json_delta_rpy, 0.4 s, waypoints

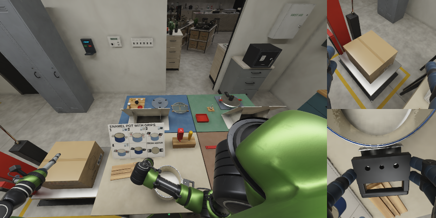R 361 -79 1020, 0 2 -100, -71 71 1, 74, tips 0 -45 145, 12 47 147, -12 47 147. L 561 367 1266, 82 22 -53, 25 -97 0, 126, tips 0 75 145, 12 -74 147, -12 -74 147. Base. Camera 103 -40 1848, 61 -35 -71, -50 -87 0

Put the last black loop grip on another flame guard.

{"right": {"position": {"x": -1.2, "y": -0.9, "z": -13.1}, "rotation": {"roll": 0.5, "pitch": -0.2, "yaw": 0.0}, "grip": 0.47, "thumb": {"thumb_x": 0.0, "thumb_y": 17.4, "thumb_z": -1.9}, "index": {"index_x": 0.0, "index_y": -14.9, "index_z": -1.0}, "middle": {"middle_x": 0.0, "middle_y": -14.8, "middle_z": -1.0}}, "left": {"position": {"x": 0.5, "y": -0.1, "z": -0.3}}}
